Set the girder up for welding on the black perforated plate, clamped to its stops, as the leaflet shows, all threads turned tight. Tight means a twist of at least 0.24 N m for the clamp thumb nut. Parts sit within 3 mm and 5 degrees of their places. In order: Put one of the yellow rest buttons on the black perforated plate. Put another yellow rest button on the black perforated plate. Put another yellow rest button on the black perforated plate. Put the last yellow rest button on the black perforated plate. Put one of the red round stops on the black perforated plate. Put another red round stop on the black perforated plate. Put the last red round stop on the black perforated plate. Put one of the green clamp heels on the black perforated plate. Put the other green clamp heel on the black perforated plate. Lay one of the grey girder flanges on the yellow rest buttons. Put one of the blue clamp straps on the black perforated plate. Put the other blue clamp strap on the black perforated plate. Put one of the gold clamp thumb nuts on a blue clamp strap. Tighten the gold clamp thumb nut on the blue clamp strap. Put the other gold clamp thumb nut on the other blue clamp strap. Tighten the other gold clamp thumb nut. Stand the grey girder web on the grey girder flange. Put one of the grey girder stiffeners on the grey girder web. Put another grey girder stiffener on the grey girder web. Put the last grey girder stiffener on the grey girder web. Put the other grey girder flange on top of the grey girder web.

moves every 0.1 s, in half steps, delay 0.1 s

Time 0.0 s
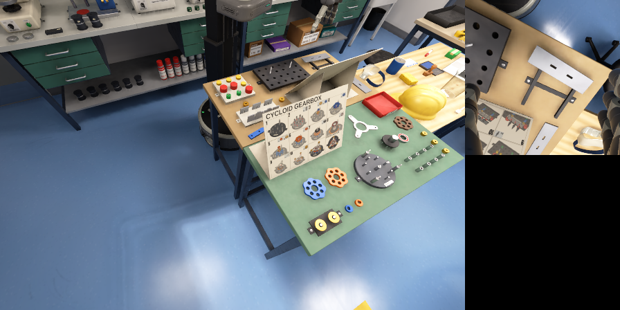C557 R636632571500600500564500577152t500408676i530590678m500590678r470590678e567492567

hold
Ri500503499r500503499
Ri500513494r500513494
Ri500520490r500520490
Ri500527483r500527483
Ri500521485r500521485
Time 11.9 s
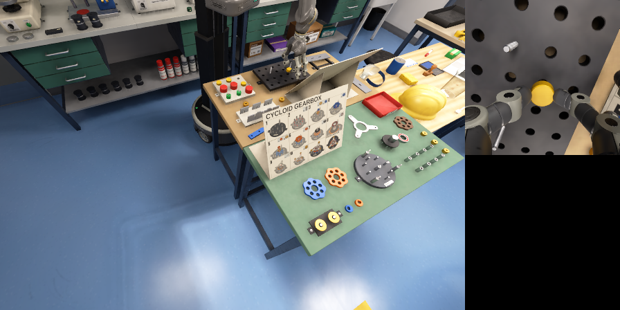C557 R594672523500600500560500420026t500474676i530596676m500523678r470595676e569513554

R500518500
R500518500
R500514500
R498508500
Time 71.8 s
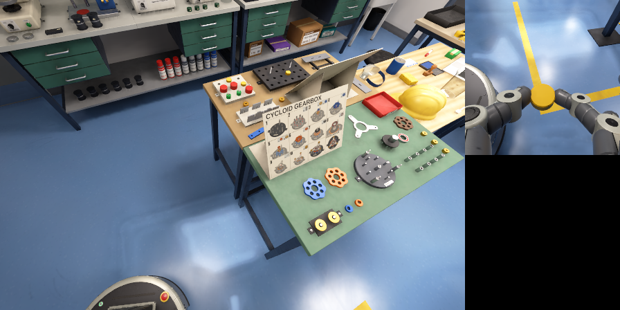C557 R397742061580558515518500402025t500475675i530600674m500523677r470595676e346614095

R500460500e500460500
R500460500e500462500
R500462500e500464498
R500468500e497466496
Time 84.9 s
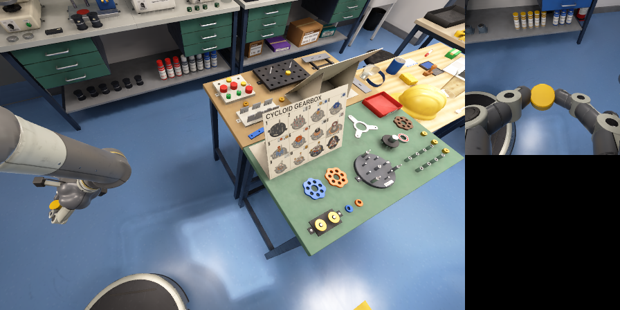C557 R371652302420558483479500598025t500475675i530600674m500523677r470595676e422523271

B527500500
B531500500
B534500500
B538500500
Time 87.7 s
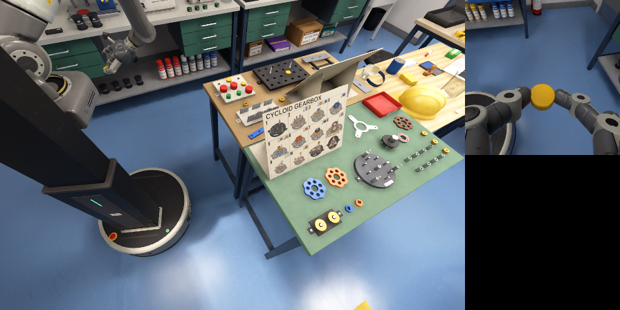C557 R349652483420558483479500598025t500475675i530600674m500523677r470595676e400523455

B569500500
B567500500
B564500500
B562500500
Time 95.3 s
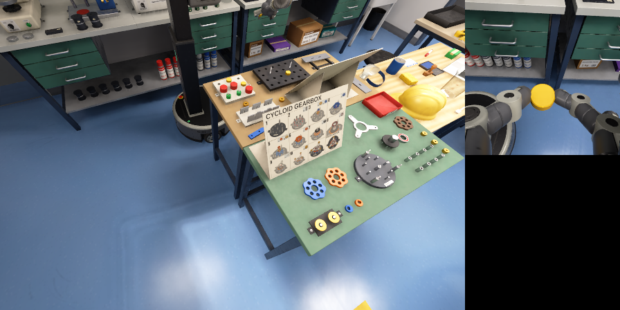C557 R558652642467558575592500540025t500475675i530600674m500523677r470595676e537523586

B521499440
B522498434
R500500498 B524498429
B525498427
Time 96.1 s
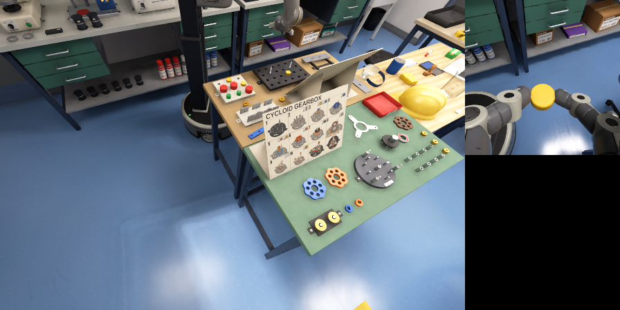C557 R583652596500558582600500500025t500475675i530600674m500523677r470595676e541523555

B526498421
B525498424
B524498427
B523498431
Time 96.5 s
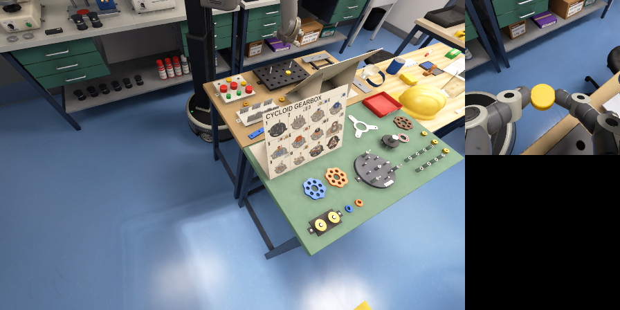C557 R588652562522558579596500473025t500475675i530600674m500523677r470595676e536523532

B521498437
B519498443
B517498450
B514499457
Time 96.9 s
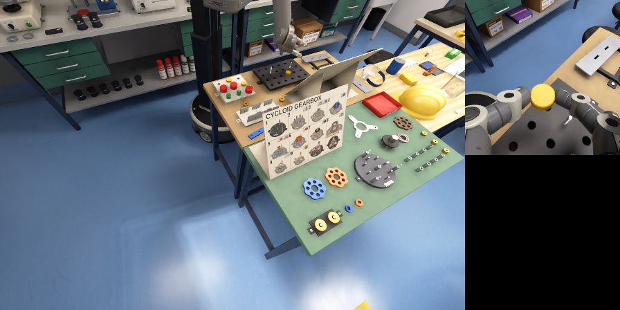C557 R587652539536558573590500456025t500475675i530600674m500523677r470595676e530523518

B511499465
R500498502 B509499472
R500498502 B506499480
B503499490
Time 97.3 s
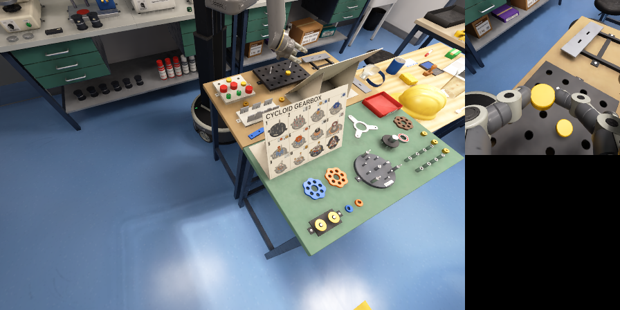C557 R585652529542558570586500449025t500475675i530600674m500523677r470595676e527523513

R501500504
hold
hold
R497500496 B500500500
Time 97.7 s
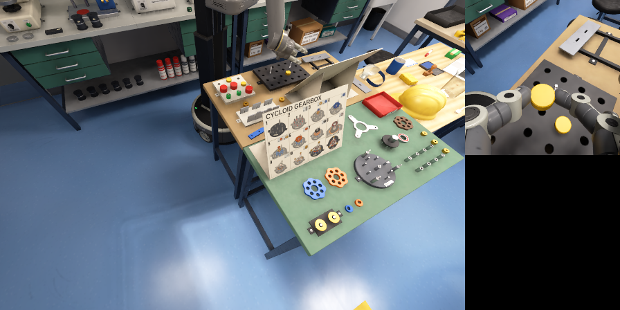C557 R585652529542558570586500449025t500475675i530600674m500523677r470595676e527523513

R484500479500508500500
R467500458498516500500
R448508435498522500500
R440526424498526500500
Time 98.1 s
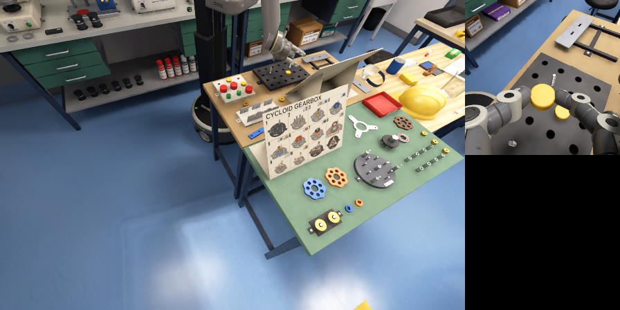C557 R578653520549559565580500440025t500475675i530600674m500523677r470595676e521523511

R453564438500522500500
R470592459500514500500
R486588480500508502500
R495564495
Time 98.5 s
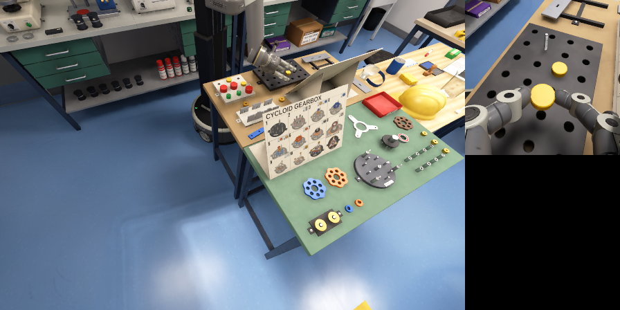C557 R571670510556558559572500431025t500475675i530600674m500523677r470595676e515537502

R498532500
R500510500
hold
R500498502498502500500
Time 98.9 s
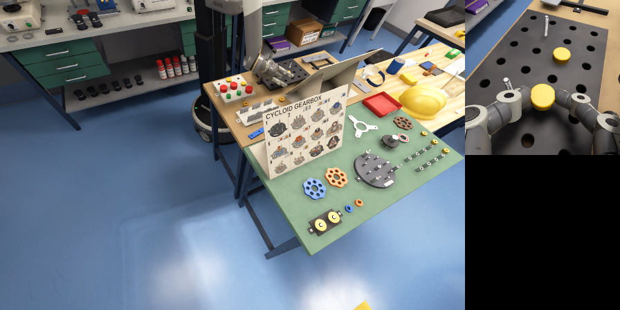C557 R571674510556559559572500431025t500475675i530600674m500523677r470595676e515541500

hold
hold
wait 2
R500504498
R500508498
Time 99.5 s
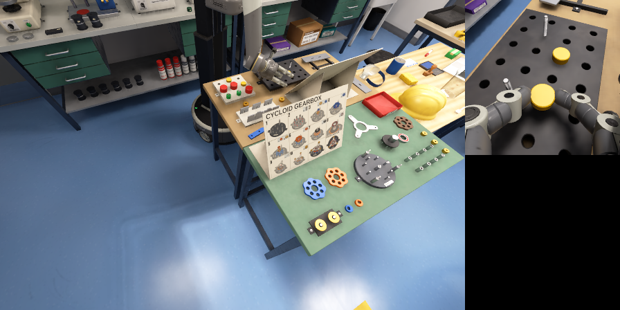C557 R571674510556559558572500430025t500475675i530600674m500523677r470595676e515541501

R500512498
R500512498
R500514500
R500514502
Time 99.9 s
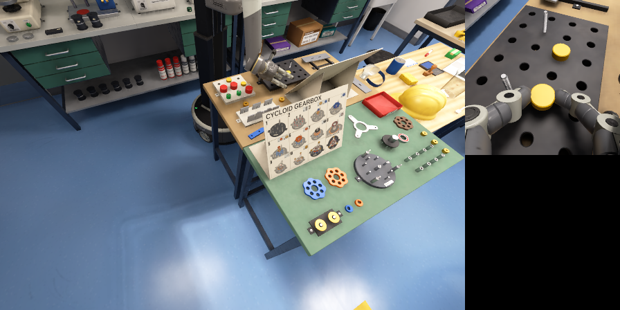C557 R571677510556559558572500430025t500475675i530600674m500523677r470595676e515543500

R500512500
R500506500
hold
hold
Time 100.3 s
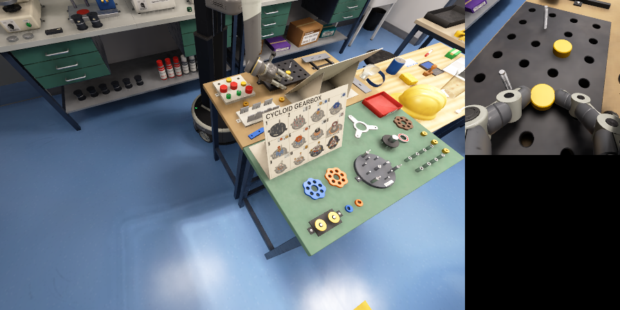C557 R571678510556559558571500430025t500475675i530600674m500523677r470595676e515545499

Rt500509497m500485495
Rt500501500m500499500
Rt500498500m500501500
Rt500497500m500502500
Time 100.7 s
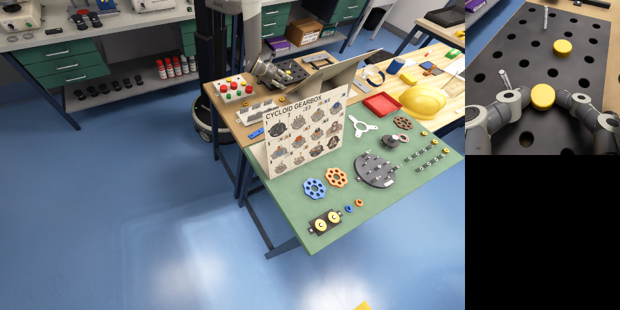C557 R571678510556559558571500430028t500474675i530600674m500525678r470595676e515545499

Rt500496500m500503499
R500502500t500495500
Rt500495501m500502500
Rt500495500
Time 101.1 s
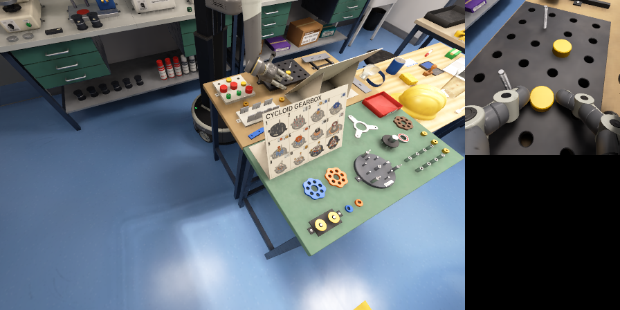C557 R571678510556559558571500430035t500470675i530600674m500528677r470595676e515545499

hold
R498500500t500496501
R498494500
R500488502
R500478502t500500501i500509494m500501500r500511494
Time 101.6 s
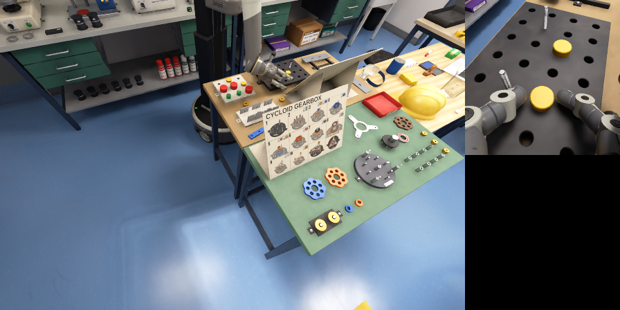C557 R571677510556559558571500430038t500467676i530600674m500528678r470595676e515543500

R500470500t500501500i500514491r500517491
R483466497494490503500t500501500i500518487m500502500r500520488
R454468493486474511500i500515489r500516489
R425474490475458519500i500510492r500512491e540438537
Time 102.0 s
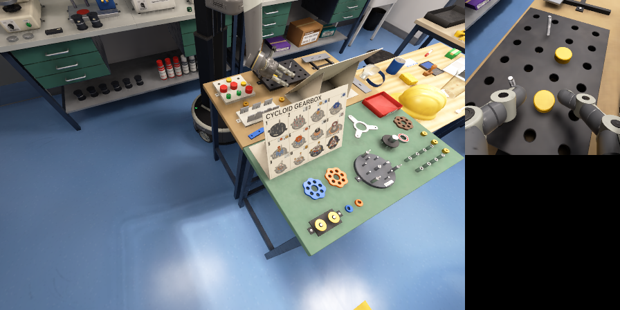C557 R566671509549564559577499437039t500467676i530618662m500530678r470616665e516535503

R398482490464444523500i500506495r500508493
R384488488458436523500r500505496
R377492487455434519500
R375496488452432514500r500502498
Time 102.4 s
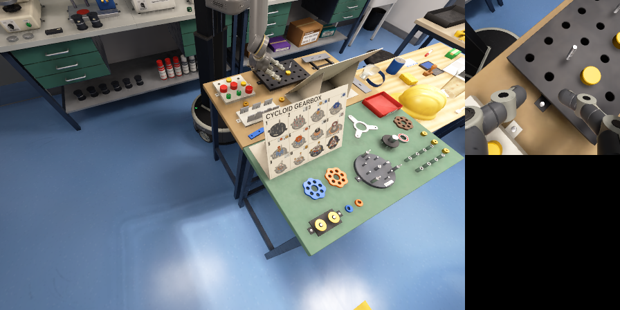C557 R541668506513586549597498476040t500467676i530624658m500530678r470624657e522519514

R376498490449432508500
R378498491449434502500
R380502491452436495500
R393506493460444492500
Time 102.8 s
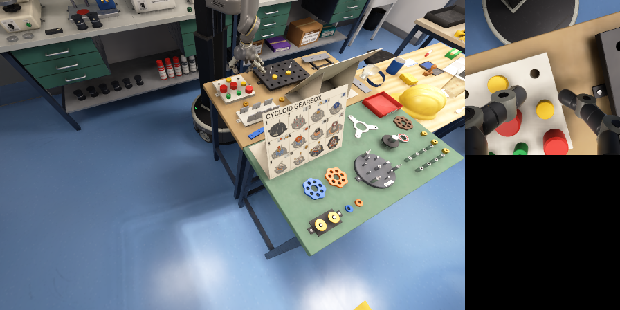C557 R514669503497599516597499526040t500467676i530624657m500530678r470625657e514506524

R420510495470460492500
R451510498481476496500
R480506500491488498500
hold
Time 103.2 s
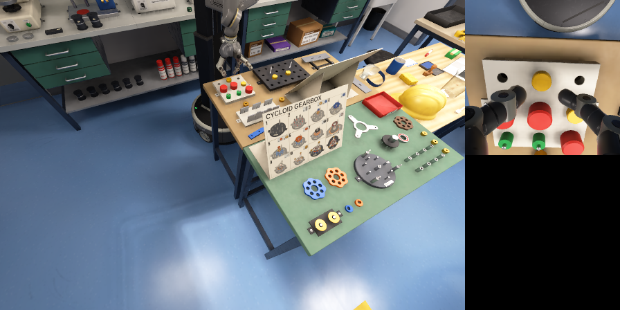C557 R502670502500600500589500546040t500467676i530624657m500530678r470625657e501505524

hold
hold
hold
R500512500498502502500
R500524500
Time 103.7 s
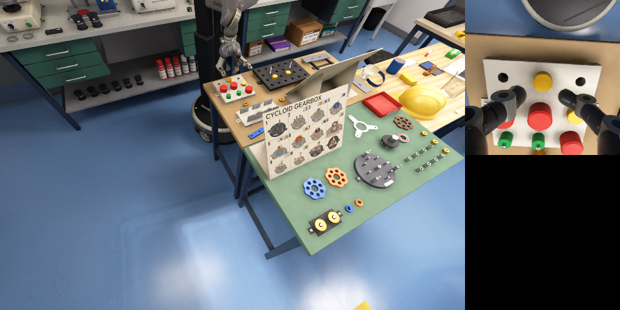C557 R502671502500600500589500545040t500467676i530624657m500530678r470625657e502505523

R500530500
R498532500
R498528502
R500522500
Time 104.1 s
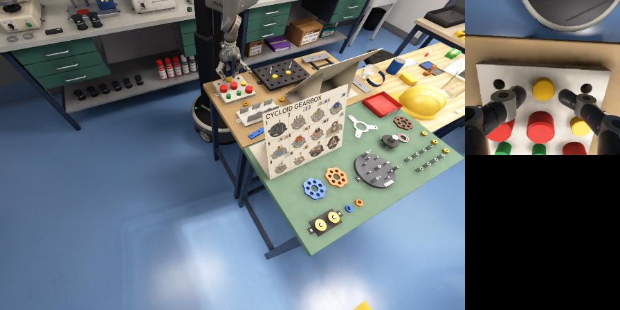C557 R502678502499600500589501545040t500467676i530624657m500530678r470625657e503511518

R500514500
R500506500
R500502500
hold
Rm500500501
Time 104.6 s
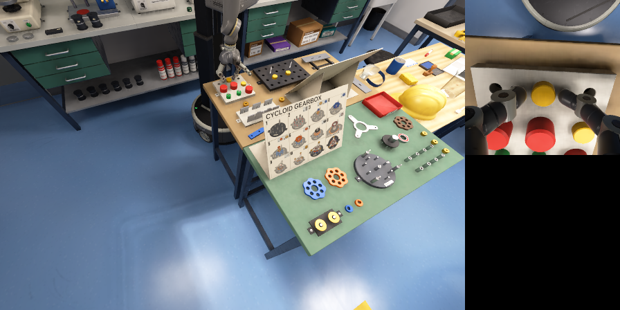C557 R502680502499600499589501545040t500467676i530624657m500530678r470625657e503513516

hold
Rt500504500m500497501
Rt500505500m500495500
Rt500505500
Rt500505500m500495500
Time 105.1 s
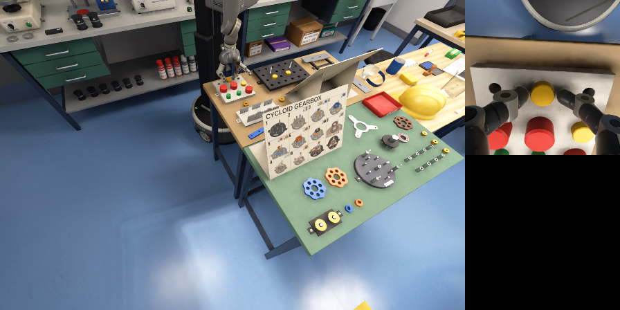C557 R502680503500600500589501545032t500471676i530624657m500527678r470625657e503513516

Rt500505500m500495500
Rt500505500m500501500
Rt500503499m500495499r500499501
Rt500507497i500494505m500488496r500494505
Rt500511496i500493506m500480493r500493506
Rt500511496i500492506r500492506
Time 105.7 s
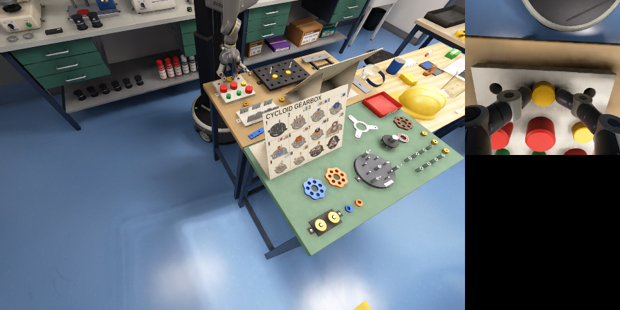C557 R502680502499600499589501545028t500474676i530623658m500526678r470623658e503513516

R500500500t500512496i500492506m500481494r500492506
R500494500i500492506r500492506
R500486500i500492505r500492505
R500474500i500492505r500492505
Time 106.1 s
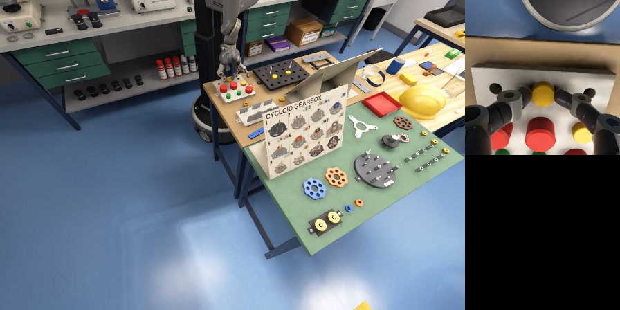C557 R502679502499600499589501545026t500475676i530612667m500524678r470612667e503512517

R504462501500502500500i500492505r500492505
R517446505500510500500i500492505r500492505
R538434507500518500500i500492504r500492504
R567440511502532500500r500493504
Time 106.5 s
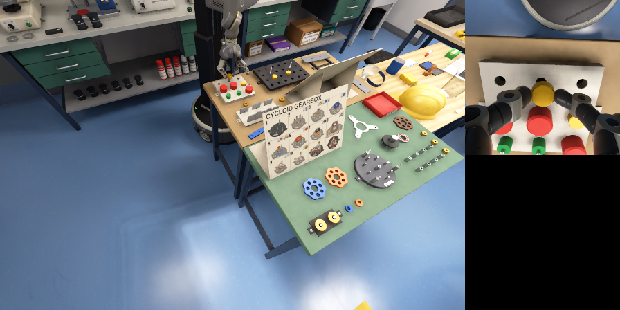C557 R505669503499600499591501541026t500475676i530602673m500524678r470602673e506502527

R593454516502546500500i500496502r500494503
R605472518500550500500i500497501
R608482520500552500500
R606490520500552500500
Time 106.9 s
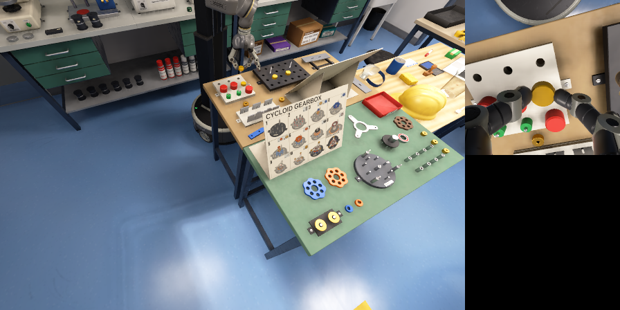C557 R525661506499600499600501507026t500475676i530596676m500524678r470595676e524497538

R605494518502550498500
R605500518502552498500
R608502520500554500500
R612506521500554500500
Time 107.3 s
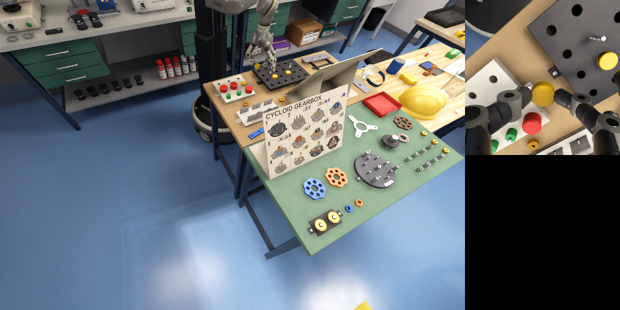C557 R548660510499600500594501467026t500475676i530595676m500524678r470595676e542499547

R616510522500554498500
R612520519500554498500
R605532518500550498500
R585542516500540498500
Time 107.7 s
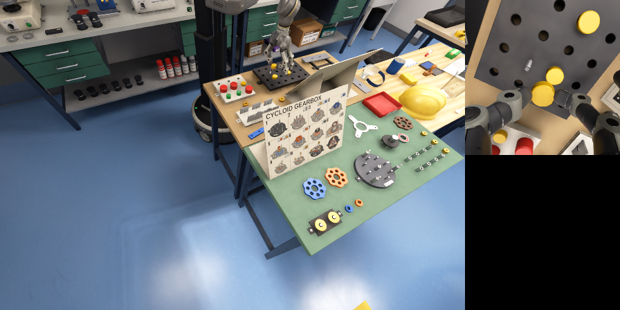C557 R573663515499600500573501432026t500475676i530595676m500524678r470595676e560507556

R551544508498524500500
R521534504500512498500
hold
R498502498500500498500
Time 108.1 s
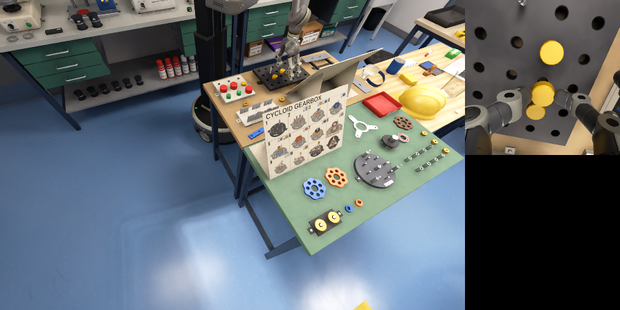C557 R584672517500600500560501420026t500475676i530595676m500524678r470595676e567513556

hold
hold
R500502502
R498506502
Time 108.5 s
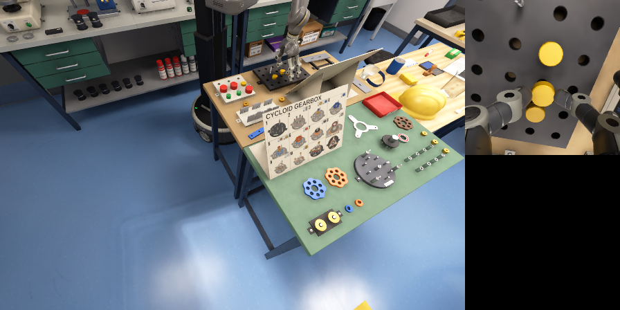C557 R583672517500600500561500420026t500475676i530595676m500524678r470595676e567513555

R498512502
R500516500
R500518500
R500518500
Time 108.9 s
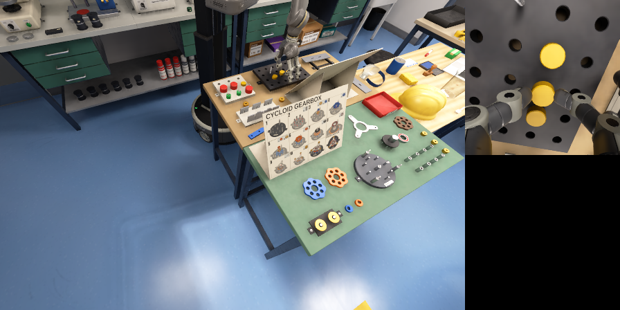C557 R583675517500600500561500420026t500475676i530595676m500524678r470595676e568515553

R500514500
R500508500
hold
hold
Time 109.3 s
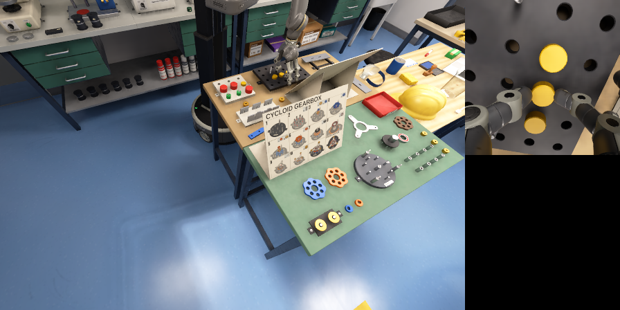C557 R583677517500600500561500420026t500475676i530595676m500524678r470595676e568517552

R500502500t500506498m500490497
Rt500499500m500499500
Rt500498500m500501500
Rt500497500m500503500
Rt500496500m500504500
Rt500494500i500508496m500505500r500508496
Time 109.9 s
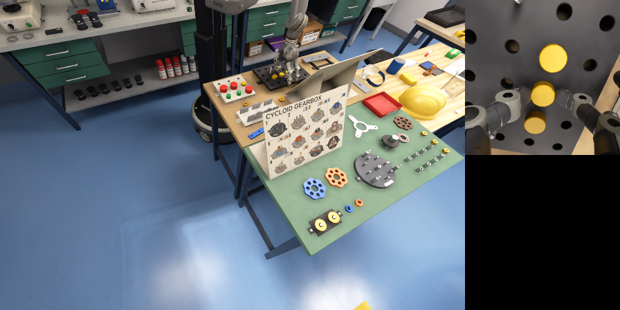C557 R583677517500600500561500420030t500473675i530595676m500526678r470595676e568517552

Rt500494500i500516491m500505500r500517491
Rt500494500i500517490m500505500r500520488
R500500500t500495501i500516490r500516489
R500498500i500512492m500503501r500512491
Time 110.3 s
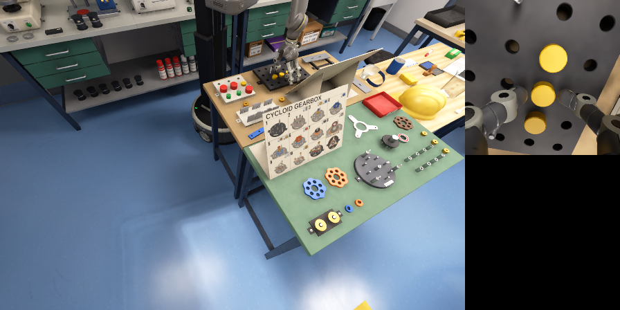C557 R583678517500600500561500420041t500467675i530611667m500531678r470613667e568517552

R500494500t500501500i500511492m500498500r500510492
R500486500t500506499i500503497m500490498r500502498
R500478500t500511497i500495504m500483495r500496503
R498470500t500502500i500502498m500498500r500502498
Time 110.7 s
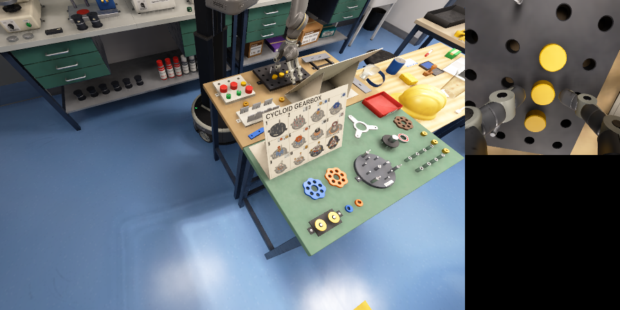C557 R583675517500600500561500420035t500468675i530621660m500527677r470621660e567515553

R487460496500498502500t500497501i500505496m500507502
R467448488500492500500
R438450477500484500500
R405464464500478500500
